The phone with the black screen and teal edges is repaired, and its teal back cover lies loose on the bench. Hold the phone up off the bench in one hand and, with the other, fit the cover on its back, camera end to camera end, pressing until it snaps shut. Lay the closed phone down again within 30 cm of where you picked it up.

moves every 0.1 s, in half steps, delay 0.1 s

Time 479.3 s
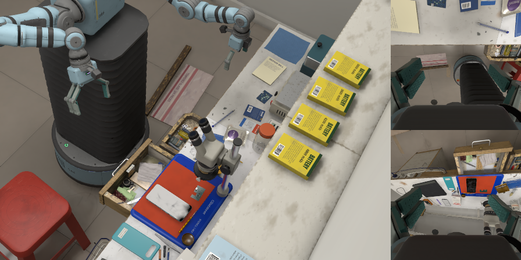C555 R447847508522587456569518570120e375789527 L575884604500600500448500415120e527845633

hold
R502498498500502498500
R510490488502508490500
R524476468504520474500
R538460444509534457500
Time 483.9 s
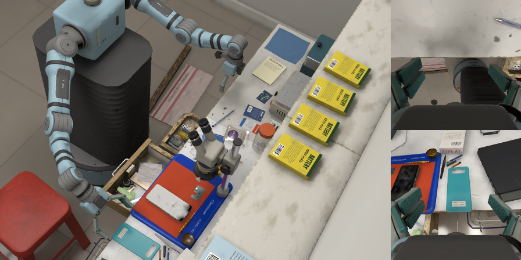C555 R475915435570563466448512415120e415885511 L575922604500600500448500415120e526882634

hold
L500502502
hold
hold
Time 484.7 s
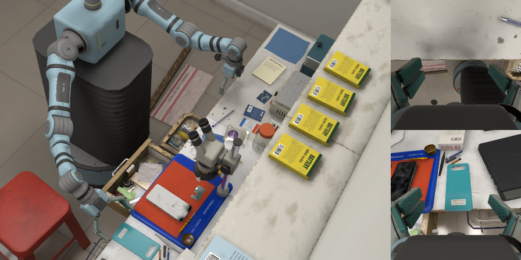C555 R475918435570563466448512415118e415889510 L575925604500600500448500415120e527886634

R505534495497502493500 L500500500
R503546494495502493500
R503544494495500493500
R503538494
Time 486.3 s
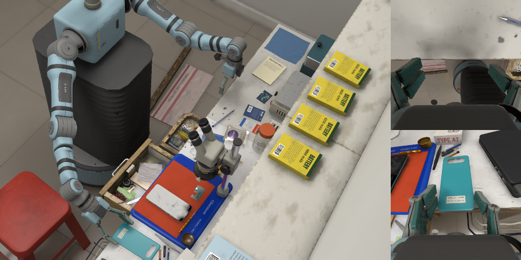C555 R476929433573558464449512415075e418891511 L575925604500600500448500415120e527885634

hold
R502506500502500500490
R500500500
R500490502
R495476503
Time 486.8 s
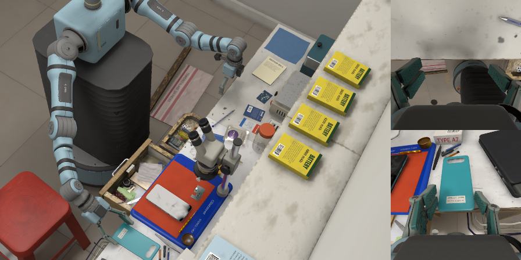C555 R476929433573558464448513415075e418891511 L575925604500600500448500415120e527885634

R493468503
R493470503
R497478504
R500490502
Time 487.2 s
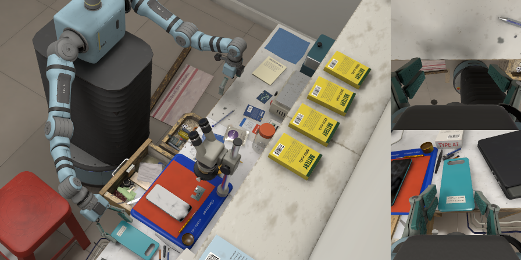C555 R475924433573558464448513415076e415891511 L575925604500600500448500415120e527885634

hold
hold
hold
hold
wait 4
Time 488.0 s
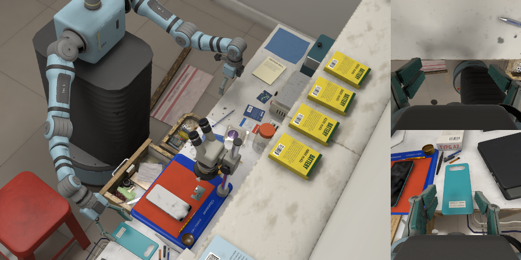C555 R475923434573558464448513415076e414891511 L575925604500600500448500415120e527885633

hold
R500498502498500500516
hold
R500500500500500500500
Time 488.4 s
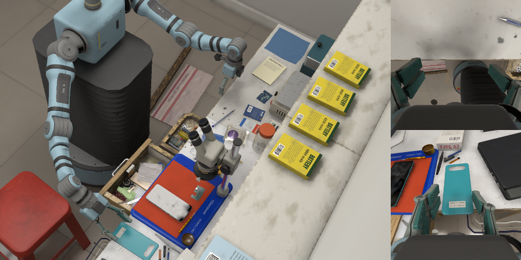C555 R475923434573558464448513415066e414892511 L575925604500600500448500415120e527885633

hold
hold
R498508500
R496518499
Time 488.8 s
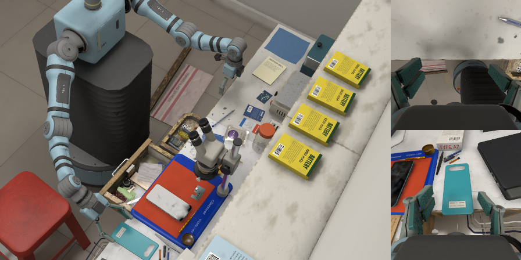C555 R475923434573558464448513415086e414892511 L575925604500600500448500415120e527885634

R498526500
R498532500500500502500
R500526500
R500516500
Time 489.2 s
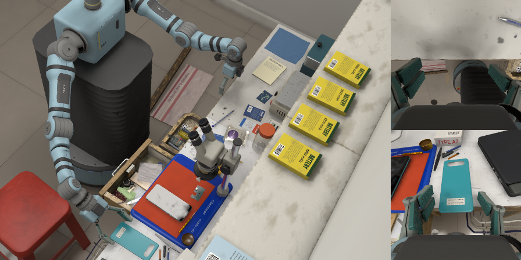C555 R474928433573558464449512415086e415892512 L575925604500600500448500415120e527885634

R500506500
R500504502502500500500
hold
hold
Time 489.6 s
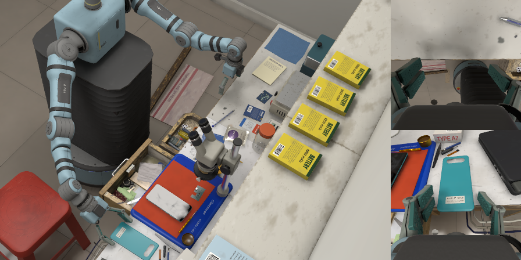C555 R474930433573558464449512415087e416892512 L575925604500600500448500415120e527885634

hold
R500504500502500500481
hold
hold
hold
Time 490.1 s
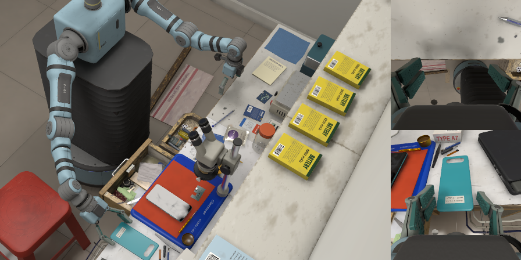C555 R474929433573558464449512415077e416892512 L575925604500600500448500415120e527885633

hold
hold
R500506500
R500500500502500500490
R498492500
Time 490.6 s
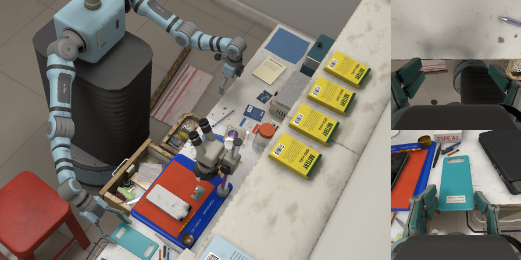C555 R474929434573558464449512415075e416892512 L575925604500600500448500415120e527885634

R496478501500500500500
R493466505
R495468505
R495478503
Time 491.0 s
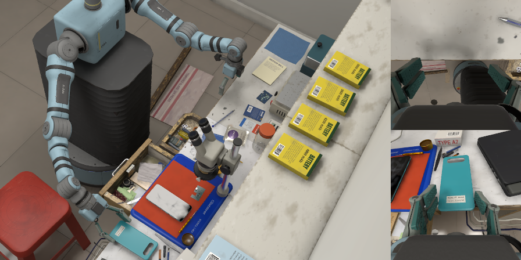C555 R473925434573559464448512415075e413893512 L575925604500600500448500415120e527885634

R500488502
hold
hold
hold
R502496513498490502500
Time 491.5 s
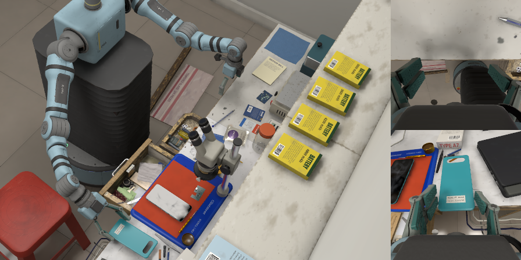C555 R473923434573558465449512415075e411892512 L575925604500600500448500415120e527885633

R507492530495478503500
R512486551493462505500
R516480572491448507500
R524476587486436508500
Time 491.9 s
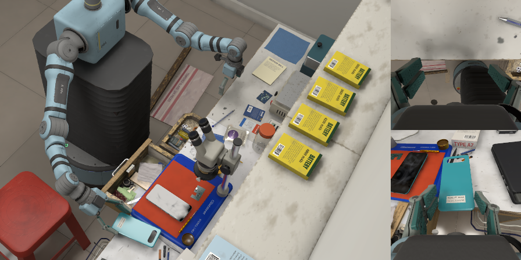C555 R475921441577559476465507406075e410892512 L575925604500600500448500415120e527885633

R528476594485432506500 L500498500500502500475
R538476600483430503500 L502496490498508498500
R545476603482430499500 L502492478495518493500
R555476603482432497500 L502484464492534486500
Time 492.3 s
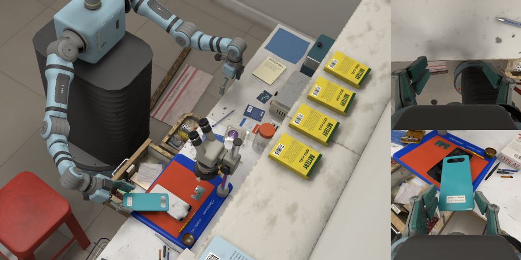C555 R481916461579562505511494401075e411892511 L576924602501600499445500417097e526885633

R565478605480434497500 L503478450491548482500
R577478605480442497500 L500472439490558478500
R586478600482450497500 L497468437490562478500
R591480597482460497500 L492466438490564476500
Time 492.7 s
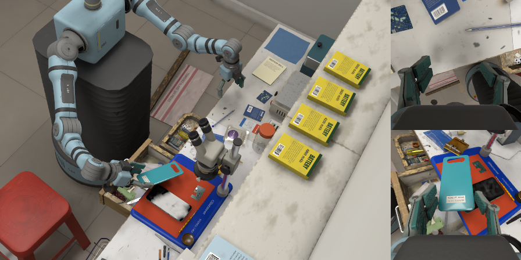C555 R496912482572563529551480416075e422894513 L576919591513599490419505442095e524886629

R592480593484468497500 L490464441488562476500
R591478595486476498500 L486462443488564476500
R591476595486482500500 L481462444490564476500
R589478595488486500500 L479462448492562476500
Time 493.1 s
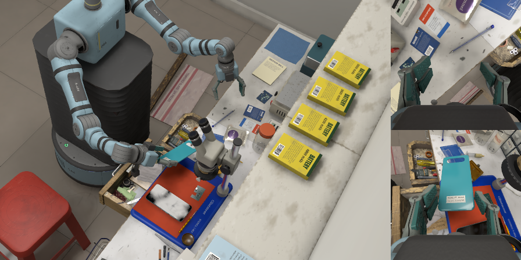C555 R514908501566566536567471432075e438896519 L573912579522594475403518483095e520887625

R587478594488492498500 L476460449490562476500
R587480598488496498500 L472458451490562474500
R585480598488500498500 L469460454490560474500
R586480600488502498500 L469462454491558472500
